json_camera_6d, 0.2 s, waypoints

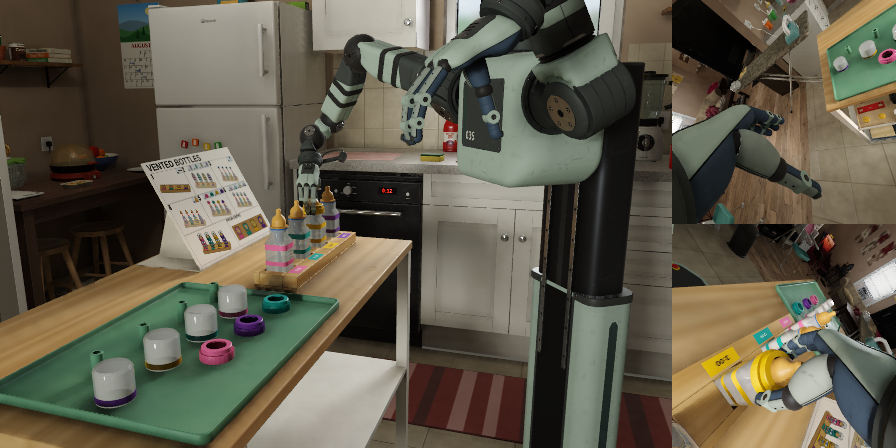R -61 -41 1546, 1 97 23, -13 23 -96, 51, tips 12 5 104, 20 68 105, 5 68 105, -9 36 47. L 123 -97 618, 1 97 23, 96 -7 25, 81, tips 13 10 103, 18 -89 104, 3 -90 105, -11 -90 102. Base. Camera 442, -1 -97 -23
{"right": {"position": [-0.061, -0.041, 1.546], "rotation": [0.991, 0.016, -0.130, -0.130, 0.230, -0.965], "gripper": 0.051, "thumb": [0.012, 0.005, 0.104], "index": [0.020, 0.068, 0.105], "middle": [0.005, 0.068, 0.105], "ring": [-0.009, 0.036, 0.047]}, "left": {"position": [0.123, -0.097, 0.618], "rotation": [-0.264, -0.215, 0.940, 0.965, -0.073, 0.254], "gripper": 0.081, "thumb": [0.013, 0.010, 0.103], "index": [0.018, -0.089, 0.104], "middle": [0.003, -0.090, 0.105], "ring": [-0.011, -0.090, 0.102]}, "base": [0.000, 0.000, 0.000]}

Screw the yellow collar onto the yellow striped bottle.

{"right": {"position": [-0.063, -0.037, 1.546], "rotation": [0.809, 0.120, -0.575, -0.587, 0.195, -0.786], "gripper": 0.036, "thumb": [0.014, 0.029, 0.102], "index": [0.019, 0.059, 0.104], "middle": [0.005, 0.059, 0.103], "ring": [-0.008, 0.036, 0.047]}, "left": {"position": [0.121, -0.096, 0.618], "rotation": [-0.263, -0.215, 0.941, 0.965, -0.074, 0.253], "gripper": 0.081, "thumb": [0.013, 0.010, 0.103], "index": [0.018, -0.089, 0.104], "middle": [0.003, -0.090, 0.105], "ring": [-0.011, -0.090, 0.102]}, "base": [0.000, 0.000, 0.000]}
